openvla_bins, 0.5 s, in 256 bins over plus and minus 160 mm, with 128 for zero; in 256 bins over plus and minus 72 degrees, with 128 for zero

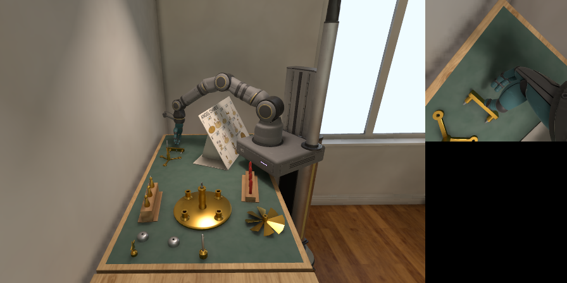R -214 3 1426, -15 95 -29, 13 31 94, 28, tips 13 19 104, 20 60 105, 5 60 105. Base. Camera 1414, -1 -92 -40

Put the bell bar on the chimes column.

131 124 119 160 129 121 91 128 128 128 128 128 128 128 128 128 128 128 128
